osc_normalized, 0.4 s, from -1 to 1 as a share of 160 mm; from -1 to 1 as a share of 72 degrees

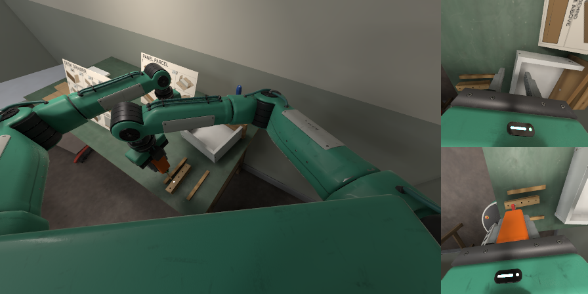R 392 185 211, 2 1 -100, 81 -58 1, 42. L 650 159 172, 2 -4 -100, 67 -74 4, 44. Base. Head -6 55. Camera 128 -5 670, 56 -6 -83, -10 -100 0

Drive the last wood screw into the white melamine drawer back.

[-0.019, -0.023, -0.088, 0.000, 0.000, 0.000, 0.41, 0.000, 0.000, 0.000, 0.000, 0.000, 0.000, 0.20, 0.000, 0.000, 0.000, 0.000, 0.000]
